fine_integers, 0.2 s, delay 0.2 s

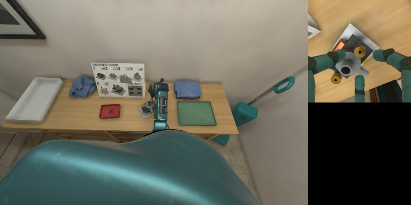R 513 208 156, 8 2 -100, -59 -80 -6, 52, tips 0 -36 153, 29 17 153, -29 17 152. Base. Camera 92 28 885, 46 21 -87, 41 -91 0
51306,20817,15581,-29417,9723,-1085,5244,0,-3552,15257,2946,1701,15270,-2947,1701,15235,0,0,0

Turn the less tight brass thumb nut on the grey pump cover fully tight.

46914,20221,18350,-28790,6463,-3777,10580,0,-6383,15262,5483,3142,15282,-5572,3236,15247,6,0,-3
